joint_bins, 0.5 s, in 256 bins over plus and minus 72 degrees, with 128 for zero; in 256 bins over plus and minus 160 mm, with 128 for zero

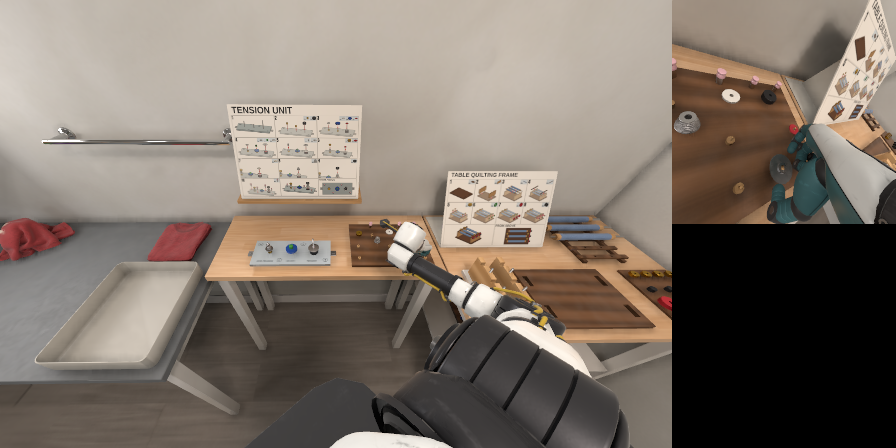R joints -11 52 92 13 -78 92, 332 -609 823, 0 0 -100, 13 -99 0, 30, tips 16 16 107, 16 78 108, 6 44 74, -10 40 66, -21 39 59. Torso joints 375. Base. Head -37 41. Camera 68 -56 1483, 59 -45 -67, -60 -80 1

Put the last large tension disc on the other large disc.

130 125 125 125 129 126 57 129 133 127 129 122 128 128 128 128 128 128 128 128 128 128 128 128 128 128 128 128
